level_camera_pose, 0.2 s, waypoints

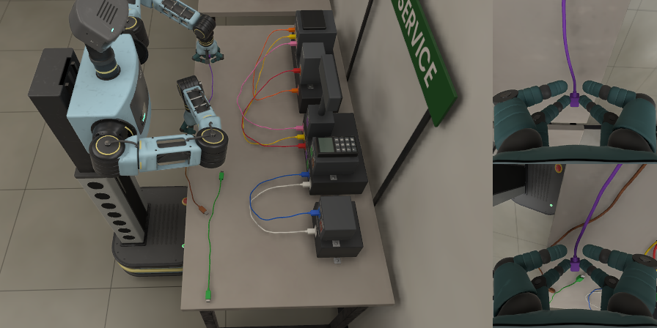R -165 1217 879, 11 97 -23, 91 0 41, 17, tips 19 -17 109, 19 17 109, -19 14 130, -19 -13 130. L -152 1198 1266, -1 97 26, -100 0 -6, 17, tips 19 17 109, 19 -16 109, -19 -14 129, -19 13 130. Base. Camera 1270, 0 85 53, 100 -1 0
R459804470511597477591500541017t500500500i500500500m500500500r500500500 L462799567499597526400500494017t500500500i500500500m500500500r500500500 B500500500

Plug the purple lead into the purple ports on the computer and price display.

R459793472511597477591500541018m500486494r500514494 L462783565498597526400500494017m500514494r500486494
